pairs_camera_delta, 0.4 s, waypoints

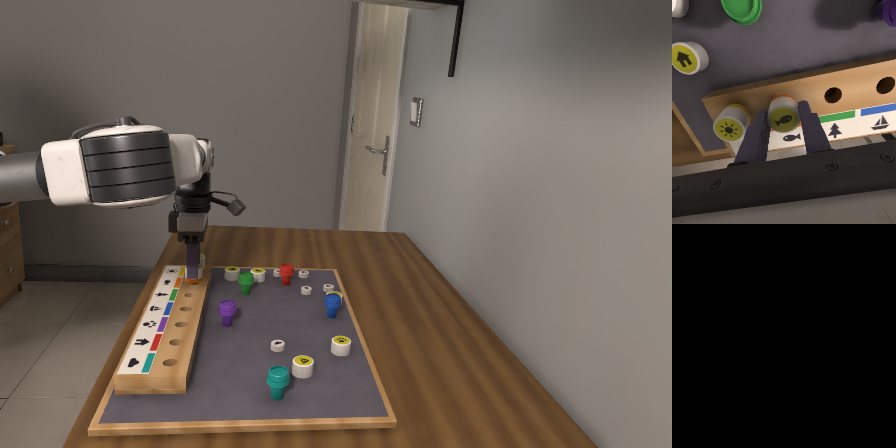R -281 87 1002, -8 96 28, 17 29 -94, 32. Base. Camera 459, 9 -96 -28

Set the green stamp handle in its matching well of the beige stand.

position x=+0 y=-2 z=+0 rotation rx=+0.0 ry=+0.0 rz=-0.1 grip=+13 | base forward=+0 left=+0 turn_left=+0.0
